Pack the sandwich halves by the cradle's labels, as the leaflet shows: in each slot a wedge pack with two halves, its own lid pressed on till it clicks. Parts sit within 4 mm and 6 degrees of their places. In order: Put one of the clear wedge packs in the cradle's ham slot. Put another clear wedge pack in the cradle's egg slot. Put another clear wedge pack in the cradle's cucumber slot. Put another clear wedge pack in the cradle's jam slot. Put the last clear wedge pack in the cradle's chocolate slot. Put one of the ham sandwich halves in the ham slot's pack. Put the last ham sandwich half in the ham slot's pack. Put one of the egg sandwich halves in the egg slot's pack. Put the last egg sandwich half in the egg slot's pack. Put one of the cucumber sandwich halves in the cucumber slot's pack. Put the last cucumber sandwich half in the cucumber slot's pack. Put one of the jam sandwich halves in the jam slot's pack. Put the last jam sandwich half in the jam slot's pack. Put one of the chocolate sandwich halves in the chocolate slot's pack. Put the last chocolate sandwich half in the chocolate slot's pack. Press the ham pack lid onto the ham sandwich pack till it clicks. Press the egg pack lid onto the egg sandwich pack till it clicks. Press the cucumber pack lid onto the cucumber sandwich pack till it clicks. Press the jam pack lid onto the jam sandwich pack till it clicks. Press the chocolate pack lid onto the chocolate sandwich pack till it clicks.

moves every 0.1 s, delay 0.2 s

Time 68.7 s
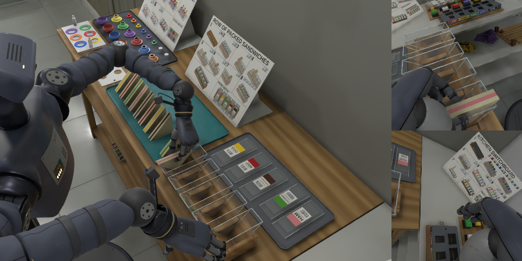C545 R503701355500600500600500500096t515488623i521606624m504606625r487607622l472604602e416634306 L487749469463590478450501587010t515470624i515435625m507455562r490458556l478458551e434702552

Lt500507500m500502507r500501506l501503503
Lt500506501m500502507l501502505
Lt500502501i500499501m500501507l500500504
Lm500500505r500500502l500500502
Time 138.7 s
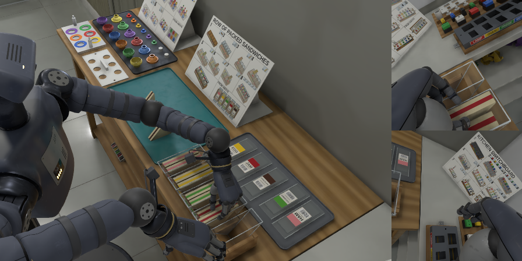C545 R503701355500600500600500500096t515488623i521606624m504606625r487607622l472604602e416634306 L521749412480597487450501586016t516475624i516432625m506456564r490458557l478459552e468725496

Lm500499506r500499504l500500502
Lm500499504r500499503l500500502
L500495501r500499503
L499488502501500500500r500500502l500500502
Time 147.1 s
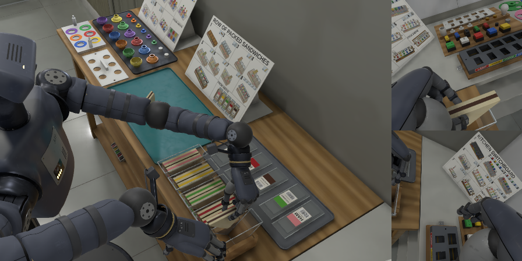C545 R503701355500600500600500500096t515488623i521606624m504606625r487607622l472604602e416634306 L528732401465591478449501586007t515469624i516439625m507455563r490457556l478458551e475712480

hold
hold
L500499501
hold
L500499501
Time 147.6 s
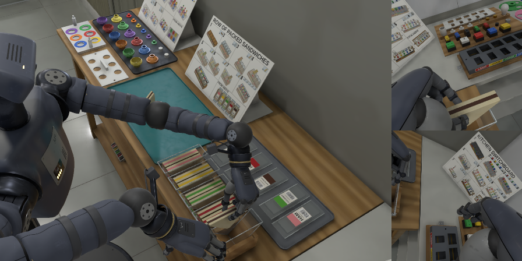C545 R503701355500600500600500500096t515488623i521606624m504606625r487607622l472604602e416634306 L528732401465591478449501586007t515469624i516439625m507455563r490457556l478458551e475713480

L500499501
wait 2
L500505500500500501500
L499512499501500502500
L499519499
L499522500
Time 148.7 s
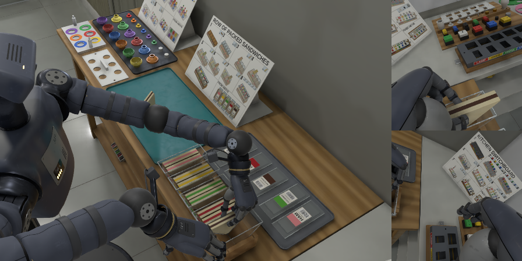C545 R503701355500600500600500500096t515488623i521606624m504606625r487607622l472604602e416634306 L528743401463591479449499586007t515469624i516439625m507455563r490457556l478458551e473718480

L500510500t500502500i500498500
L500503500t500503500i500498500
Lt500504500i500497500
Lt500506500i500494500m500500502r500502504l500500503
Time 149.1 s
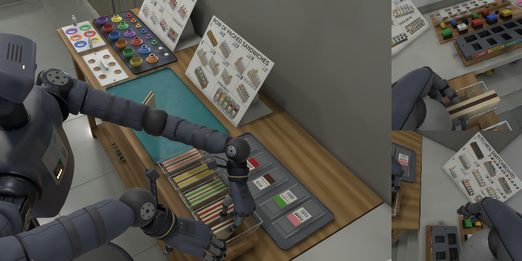C545 R503701355500600500600500500096t515488623i521606624m504606625r487607622l472604602e416634306 L527749401463591479449499586010t515471624i515436625m507455563r490457556l478458551e472720480

Lt500504500m500502507r500501504l500501503
Li500496500m499501509r500502507l501502506
Ll500501504
Lm500500502r500501505l500500503
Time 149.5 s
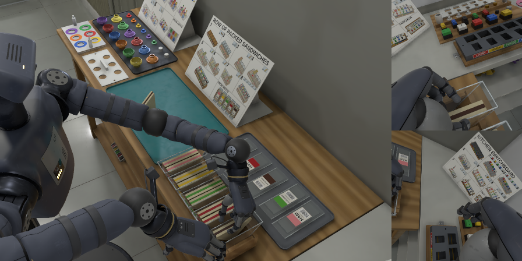C545 R503701355500600500600500500096t515488623i521606624m504606625r487607622l472604602e416634306 L527749401463591479449499586018t515477624i515431625m507457568r490459560l478459554e472720480

Lm500500502r500500502l500500502
Lm500500502r500500502
hold
L500501499l500500501
hold
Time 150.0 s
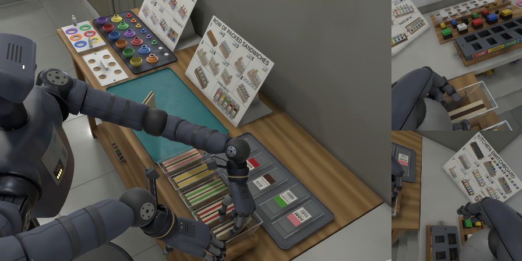C545 R503701355500600500600500500096t515488623i521606624m504606625r487607622l472604602e416634306 L527749401463591479449499586019t515477624i515429625m506457574r490460566l478460558e472720480

hold
Ll501501501
hold
L499495501
L498488503e502494507
L493483512501500498500t500501500i500499500
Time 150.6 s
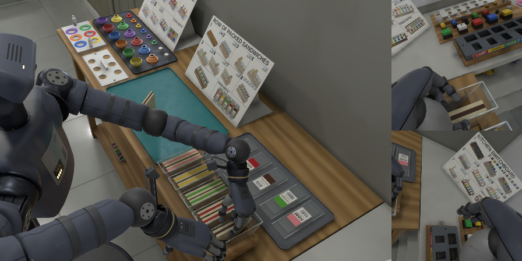C545 R503701355500600500600500500096t515488623i521606624m504606625r487607622l472604602e416634306 L527748401463591479449499586019t515477624i515429625m506457574r490460566l479461560e472720480

L485484528502500495500
L477490540504500494500
L473496547505500493500
L472499549504500493500
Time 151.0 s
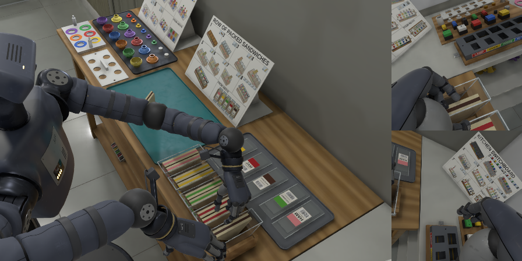C545 R503701355500600500600500500096t515488623i521606624m504606625r487607622l472604602e417634306 L522743412469593482449499586020t515478624i515428625m506457574r490460566l479461560e470722493

L472501549504500493500
L472501549505501493500
L471501549505501493500
L472501549505500493500
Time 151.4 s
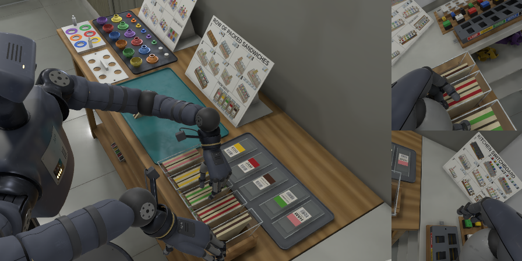C545 R503701355500600500600500500096t515488623i521606624m504606625r487607622l472604602e417634306 L510743433480597488448500586020t515478624i515428625m506457574r490460566l479461560e460726515

L472501549505500493500
L472501549505501493500
L472501549505501493500
L472501548505500493500
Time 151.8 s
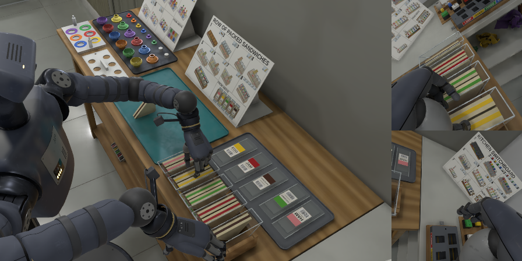C545 R503701355500600500600500500096t515488623i521606624m504606625r487607622l472604602e416634306 L499743454492600495449500586020t515478624i515428625m506457574r490460566l479461560e445725534

L472501548505500492500
L472502549505500492500
L472502549505500493500e440453538
L473501547505501493500
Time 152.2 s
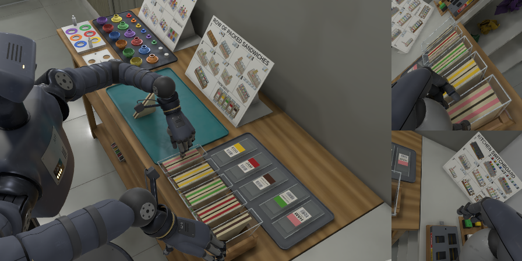C545 R503701355500600500600500500096t515488623i521606624m504606625r487607622l472604602e417634306 L488744475504600502448500586020t515478624i515428625m506457574r490460566l479461560e423715552

L474501544504501493500
L475501542504501494500e451409509
L474501544505500494500e456410495
L474501548505500493500e455424486
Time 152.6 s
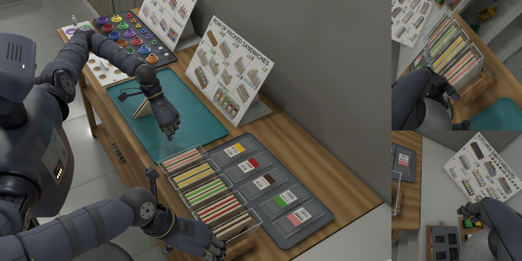C545 R503701355500600500600500500096t515488623i521606624m504606625r487607622l472604602e417634306 L477744495515599509450500586020t515478624i515428625m506457574r490460566l479461560e399682562

L473501550505499492500e453446482
L473501550505499491500e452471482
L472501550505500492500
L472502550505501493500
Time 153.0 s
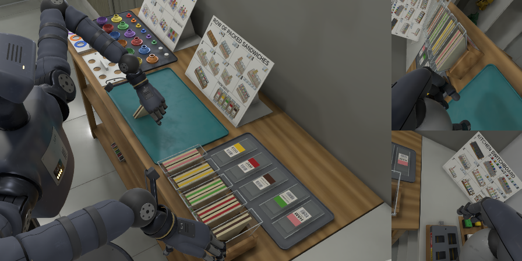C545 R503701355500600500600500500096t515488623i521606624m504606625r487607622l472604602e416634306 L466745516526595516449500586020t515478624i515428625m506457574r490460566l479461560e379658555

L472502549505501493500
L472504547505500493500
L474507545505500493500
L479511539504501494500
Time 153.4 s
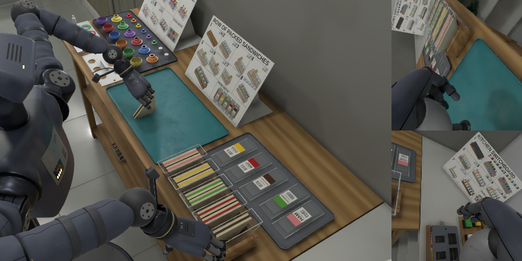C545 R503701355500600500600500500096t515488623i521606624m504606625r487607622l472604602e416634306 L454745537537590522449500586020t515478624i515428625m506457574r490460566l479461560e357664548

L489515525
L498516512501500499500
L501510503501500500500
hold
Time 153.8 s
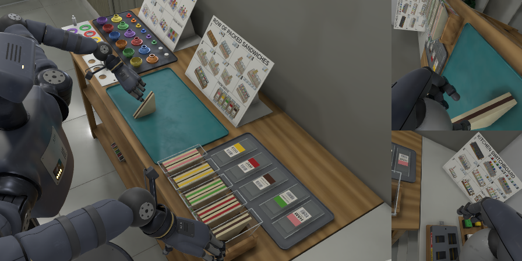C545 R503701355500600500600500500096t515488623i521606624m504606625r487607622l472604602e416634306 L449751549543587525449501586020t515478624i515428625m506457574r490460566l479461560e349673546

hold
L500499500
L501501501
L502507501
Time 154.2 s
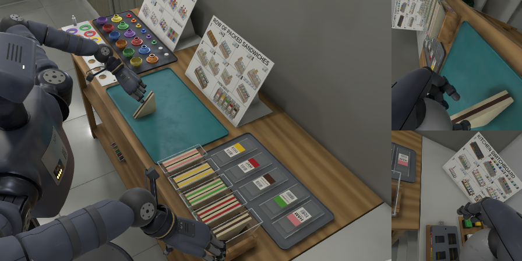C545 R503701355500600500600500500096t515488623i521606624m504606625r487607622l472604602e416634306 L449751549543587525449500586020t515478624i515428625m506457574r490460566l479461560e350673546

L503513502
L504519503e510506508
L504521502t500496500i499504500
L503518502501499499500
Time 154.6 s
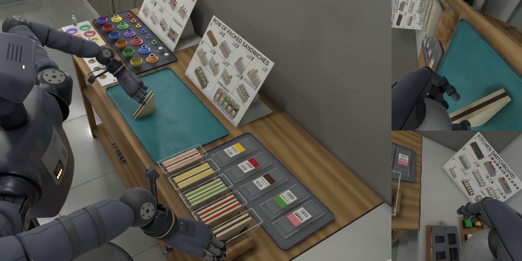C545 R503701355500600500600500500096t515488623i521606624m504606625r487607622l472604602e416634306 L450757550543587525449500586020t515478624i515428625m506457574r490460566l479461560e352675548

L502513501i500504500
L501506501500500500500t500497500i500505500
Lt500497500i500505500
hold
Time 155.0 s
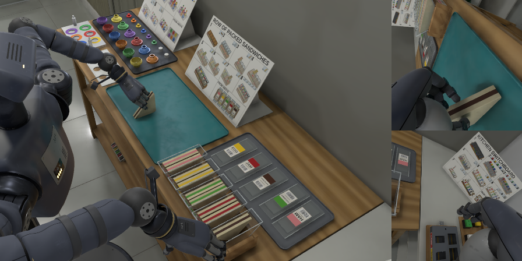C545 R503701355500600500600500500096t515488623i521606624m504606625r487607622l472604602e417634306 L451763550543586526449500586014t515474624i515433625m506457574r490460566l479461560e355678550

Lt500497500i500504500
Lt500499500i500502499
Lt500495499i501506498m500500499r500500499l500500499
Lt501491498i502510497m500500497r500500497l500500497
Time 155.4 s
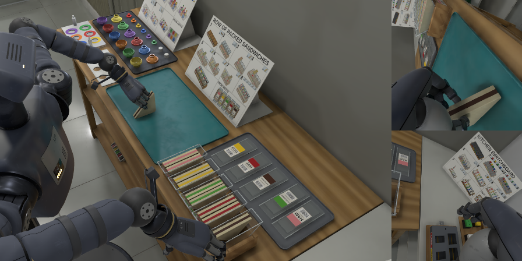C545 R503701355500600500600500500096t515488623i521606624m504606625r487607622l472604602e417634306 L452762550543587526449500586011t515472624i515436626m506457574r490460566l479461560e355678550

Lt501490497i502510497l501500497
Lt501489497i501510497m500500497r500500497
Lm500500497r500500497l501499497
Lt501491498m500500497
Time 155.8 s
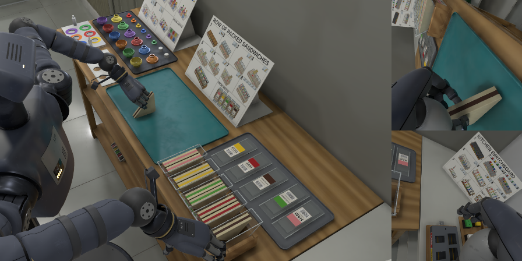C545 R503701355500600500600500500096t515488623i521606624m504606625r487607622l472604602e417634306 L452762550543587526449500586008t515470624i516438625m506457571r490460563l479461557e355678550

Lm500500497r500500497l500500498
L499498499m500500497r500500497l500500498
L497491497
L494481494t500491498i501509498m500500497r500499498l500499498
